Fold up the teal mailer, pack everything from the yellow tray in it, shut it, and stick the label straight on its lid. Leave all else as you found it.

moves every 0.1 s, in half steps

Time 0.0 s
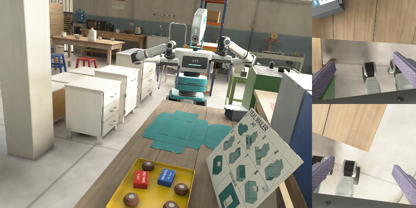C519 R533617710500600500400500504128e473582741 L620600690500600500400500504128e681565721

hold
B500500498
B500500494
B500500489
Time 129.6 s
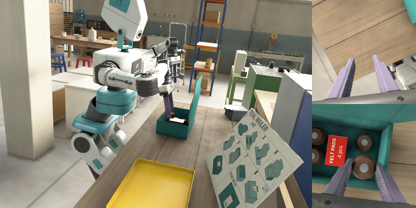C519 R533630565524597492471500404051e499571497 L541608669514599491447500415040e505567740

R502586503
R502572499
R501552497
R499540498
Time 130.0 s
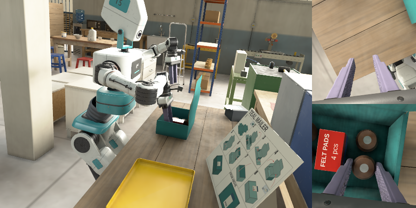C519 R534644565524597493471500404051e499580497 L541608669514599491447500415040e505567740

R499532498500500500511
R500518500
hold
hold
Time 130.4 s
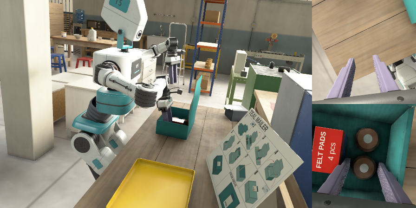C519 R534648565524597493471500404062e499582497 L541608669514599491447500415040e505567740

hold
hold
R500496500
R500478500
R500456500
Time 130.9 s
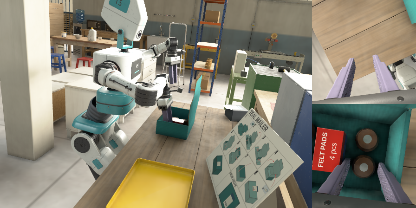C519 R534644565524597493471500404062e499581497 L541608669514599491447500415040e505567740

R500430500
R496410498500500500478
R492402491498496501500
R485406479499492503500
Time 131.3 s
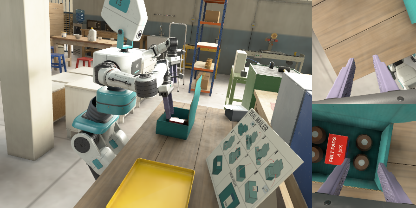C519 R533627564525597493472500404062e498572497 L541608669514599491447500415040e505567740

R469426448501482504500
R453448418499472506500
R446462404500466507500e381500429
R443468403500466507500e369506437
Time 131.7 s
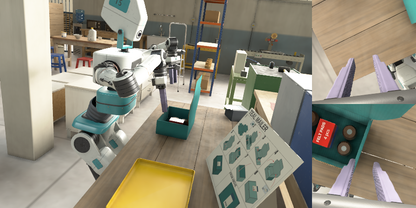C519 R522613546522598499494500400040e479568484 L541607669514599491447500415040e505567740

R447472408500468507500e377510455
R451476417498472508500
R464482437499478506500
R476488458498484504500
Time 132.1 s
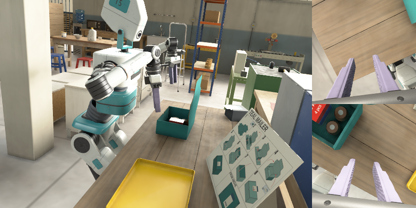C519 R513608530518598503514501401040e456571477 L541607669514599491447500415040e505567740

R487496477
hold
hold
hold
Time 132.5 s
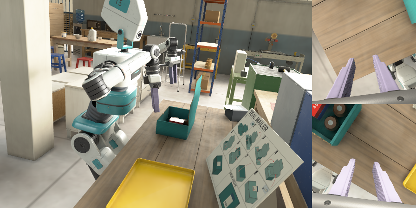C519 R512607529517598503516500401040e453571476 L541608669514599491447500415040e505567740

B495500497
B483500490
B469501481
B459501476
